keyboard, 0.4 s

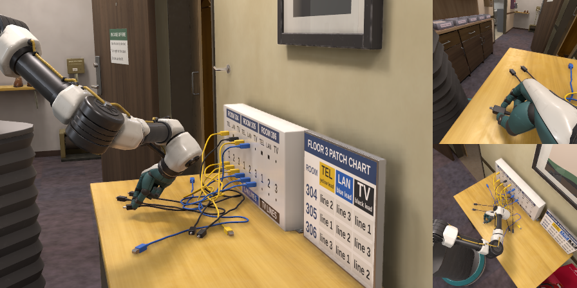R -228 459 1537, -52 84 -15, -27 0 96, 2, tips 16 35 123, 16 60 124, 6 43 64, -10 41 57, -21 41 52. Base. Camera 496, 0 19 98, 100 2 0

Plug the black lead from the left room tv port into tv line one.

> d4 r11 w1 x2 thumb 0 3 0 index 0 -1 1 middle 0 1 -1 little 0 1 -1
